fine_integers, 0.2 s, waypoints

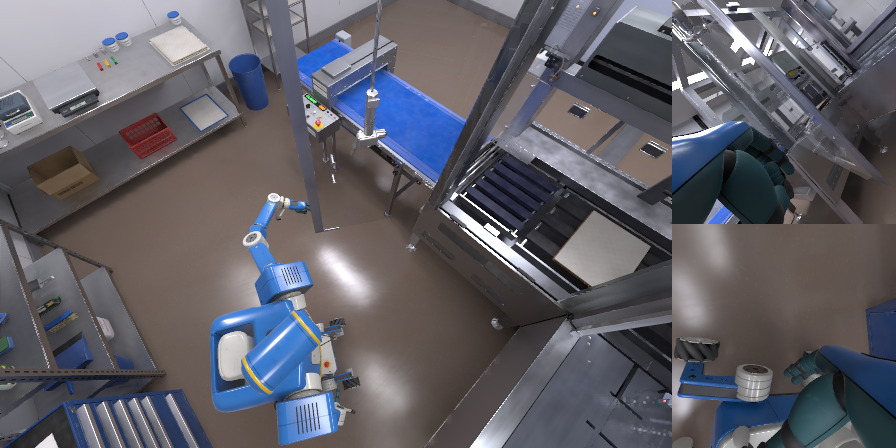R 127 -222 428, 21 71 -68, -61 -45 -65, 96, tips 15 -12 123, 21 106 124, 4 106 125. L 234 717 911, 56 -15 -82, -79 21 -58, 7, tips 21 -44 81, 21 -66 125, 4 -66 126. Base. Camera 223 -128 2336, 8 46 -89, 97 -24 -3
12746,-22204,42774,-21478,8650,1011,9600,1508,-1208,12306,2119,10572,12422,409,10639,12530,23378,71662,91089,-16431,21276,-6778,695,2112,-4415,8057,2095,-6591,12524,440,-6628,12575,0,0,0

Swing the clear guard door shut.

12761,-22268,42745,-21447,8641,1027,9600,1500,-1198,12309,2123,10560,12426,403,10630,12534,28938,69380,91161,-16558,21083,-6716,692,2179,-4382,8009,2092,-6586,12526,442,-6618,12569,71,-12,-6
